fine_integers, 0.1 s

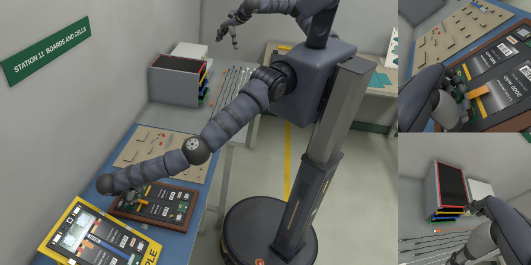R 505 -37 428, 0 0 -100, 100 0 0, 96, tips 15 -12 123, 21 106 124, 4 106 125, -13 107 122, -28 104 102. L 272 653 27, -11 -9 -99, -56 83 -1, 4, tips 18 -32 107, 19 -59 109, 6 -44 67, -10 -41 59, -21 -41 54. Base. Camera -428 1020 957, 57 -55 -61, -67 -74 5
50459,-3736,42818,22216,22213,-12,9600,1493,-1205,12306,2112,10564,12424,394,10632,12533,-1255,10668,12163,-2816,10435,10223,27202,65305,2735,8835,-28764,836,387,1775,-3234,10673,1879,-5870,10857,643,-4373,6671,-1014,-4141,5935,-2119,-4062,5389,0,0,0

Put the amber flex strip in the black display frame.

50427,-3752,42833,22216,22214,-4,9600,1492,-1200,12307,2112,10562,12425,393,10631,12533,-1256,10666,12164,-2816,10434,10224,27387,65325,2316,9403,-28569,752,15,1778,-3387,10532,1866,-5447,10570,637,-4377,6700,-1029,-4157,5908,-2088,-4001,5453,2,3,-1
